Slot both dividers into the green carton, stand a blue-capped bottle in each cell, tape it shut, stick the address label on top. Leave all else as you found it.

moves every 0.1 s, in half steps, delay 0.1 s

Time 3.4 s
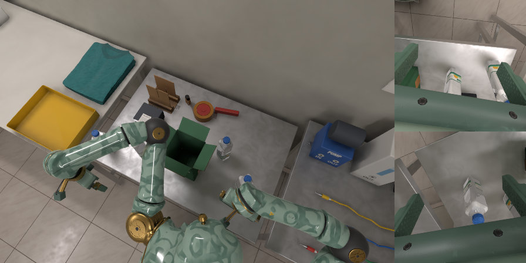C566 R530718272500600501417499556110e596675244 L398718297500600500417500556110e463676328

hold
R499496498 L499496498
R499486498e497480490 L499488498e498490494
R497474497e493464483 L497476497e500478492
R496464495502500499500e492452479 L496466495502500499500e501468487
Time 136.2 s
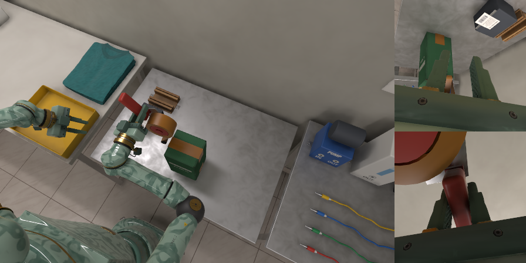C566 R452680355531503595414544527022e495697266 L388718349559579519510470595029e290659310

R579446463500498516500e564484461 L573554457543520484500e526538528
R585462462499502517500e560490456 L573550457543522484500e530562527
R590482458497508518500e557498451 L575548456543520484500e537576527
R597498454493512521500e551504444 L581546455545520483500e546586524
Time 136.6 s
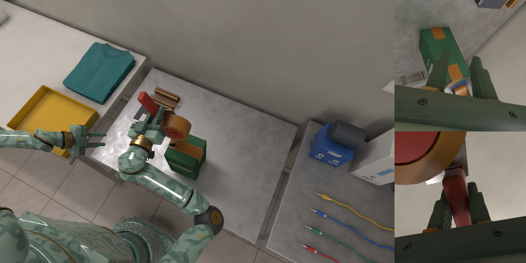C566 R467672348530507595409534526022e505695260 L401728341569566530519444581029e295666315

R601514451489514522500e549508437 L584544452547522481500e553598518
R601526447488516524500e544510434 L587544449548522480500e559606510
R603536444486520525500e539510433 L589542448549520482500e566608500
R602538442487522527500e535508432 L591540446549520482500e570606491
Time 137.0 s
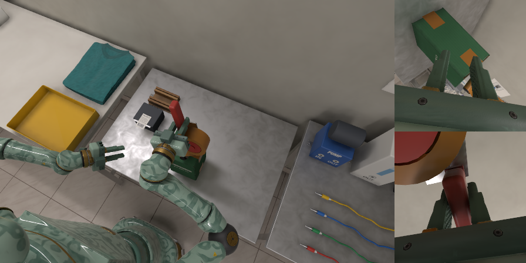C566 R488676338537521591408520533022e516696247 L420738331581546536522419554029e306685319

R601536438489524526500e533504431 L591538446549520482500e572600482
R598536435489528526500e529502432 L590540444549522482500e576592475
R598544435489530526500e526500430 L581536448545520483500e570576474
R599544437493530527500e524498429 L561528460534514488500e557554480
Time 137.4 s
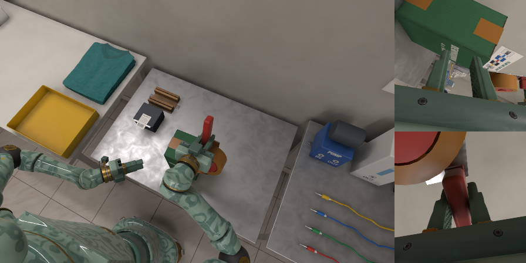C566 R512685324547538579414503550022e525697229 L441748318592520534516402515029e325710315

R597534431494532529500e522490431 L538516473523508492500
R591530425494534529500e520484432 L515506487
R589530423495536528500e519480433 L503502495502502499500
R589530423496538530500
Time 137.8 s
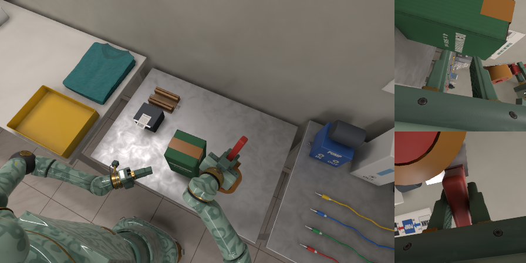C566 R532692309555552565429488569022e529694214 L446750314594514532513401504029e330714314

R588532421498540532500
R583532419501542533500 L498498501
R576538416501544533500
R568548417500544535500
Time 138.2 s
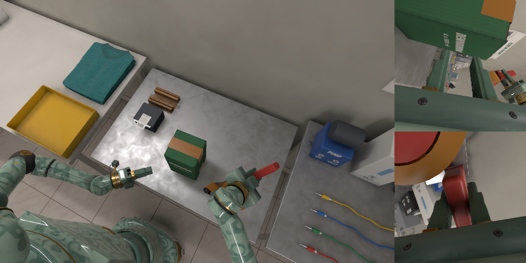C566 R550700293557566549457474586022e532688200 L446750315594514531513401505029e330714314

R558558419498542538500
R547568423496542538500
R533576426494542539500
R522584431492540540500
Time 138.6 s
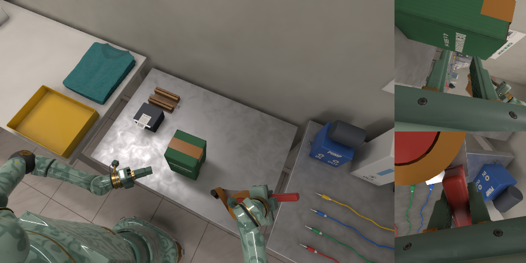C566 R561715277549582530494469595022e532682189 L446750315594514531513401505029e330714314

R514584438492540540500
R509582442494542537500
R505578445496544537500
R506574448495544535500
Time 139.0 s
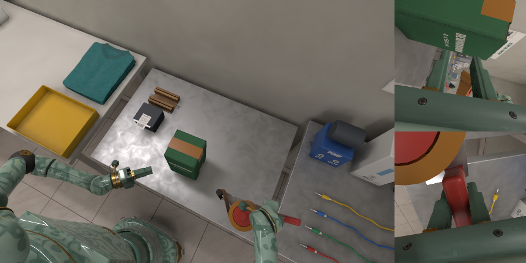C566 R564733265531594514531476592022e532682187 L446750315594514531513401505029e330714314

R505570453495546533500
R507566459496548530500
R511562464497548528500
R512558468499550525500
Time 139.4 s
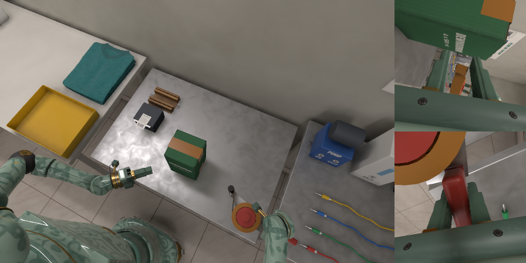C566 R567749256513599502565490575022e531687189 L446750315594514531513401505029e330714314

R511550474500546521500
R512538482500536515500
R507522490501524510500
R503506495
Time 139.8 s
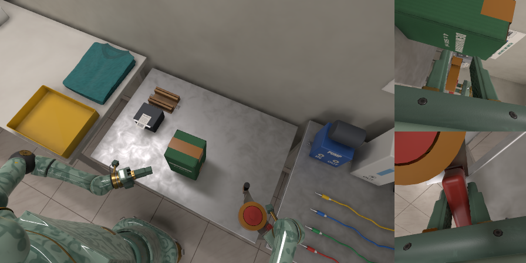C566 R569758252502600499584499554022e530691192 L446750315594514531513401505029e330714314

hold
R498496501
R498496501502500501500
R498496501503500503500
hold
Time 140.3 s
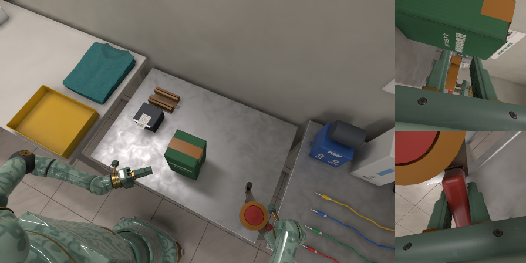C566 R569758252501600499584499554022e530691192 L446750315594514531513401505029e330714314

hold
B501499502
B504498509
L500500500 B508495520
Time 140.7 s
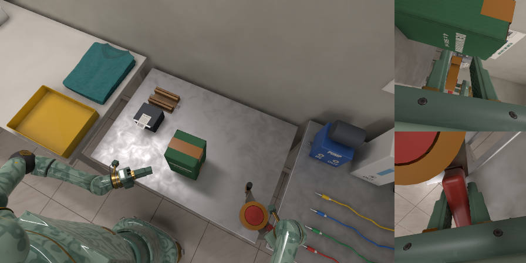C566 R569758252501600500584500554022e530691193 L446750315594514532513401505029e330714314

B512492532
B517490543
B521488553
R499496502 B524486561
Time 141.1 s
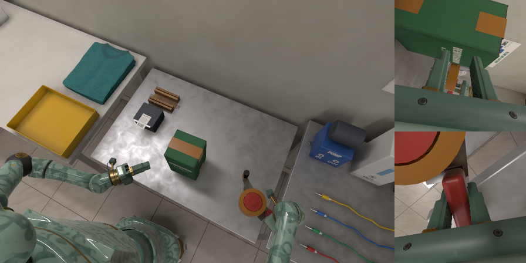C566 R571758270501600500579500561022e536691207 L443750322591514540513401506029e327714311

B527484568
B529483573
B531483577
B532483579
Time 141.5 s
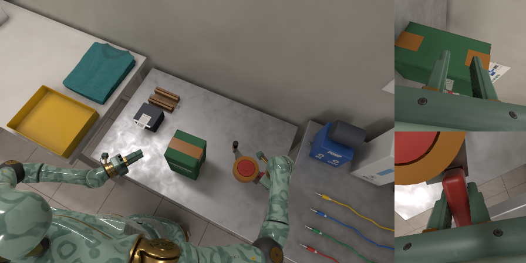C566 R567758316501600500564500577022e548691253 L431750338580514559511401508029e319714300

B532482580
R498496501501500504500 B531482578
B530483575
B528484570
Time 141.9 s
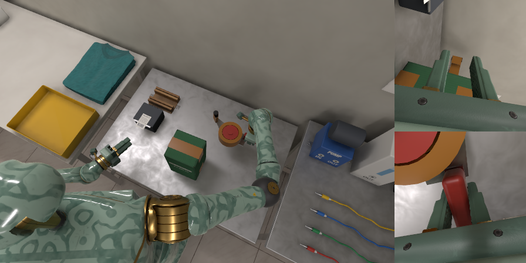C566 R553759362500600499544501590022e549692296 L415750352564514576509401511029e315714289

R498494499 B526486563
R499494498502500501500 B522487555
B518489546
B514491536
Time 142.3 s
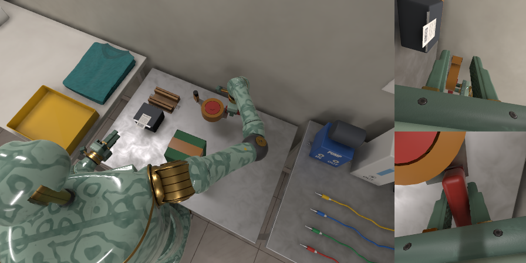C566 R534758395500600500527500596022e543691327 L400750360549514586507401512029e314714281

B510494525
B505497514
hold
hold
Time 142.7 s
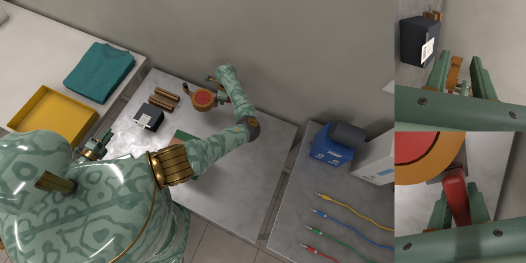C566 R526758406500600500521500598022e540691336 L395750362543514589506401513029e314714278

hold
hold
hold
hold
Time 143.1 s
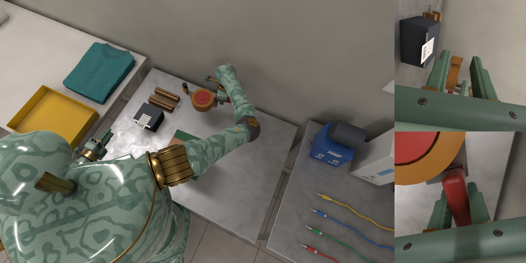C566 R526758406500600500521500598022e541691335 L395750362544514589506401513029e314714278

R499520498
R499550498
R499582496
R497596497
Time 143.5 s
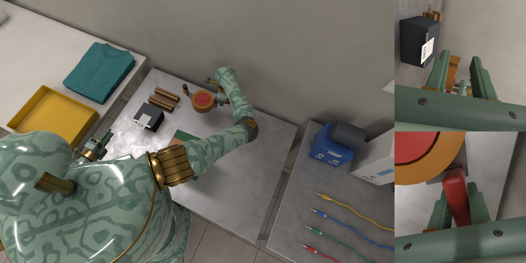C566 R526766405500600500521500598022e537697336 L395750362544514589506401513029e314714278

R497586497501500502500
R498566499
R498546499
R499534498
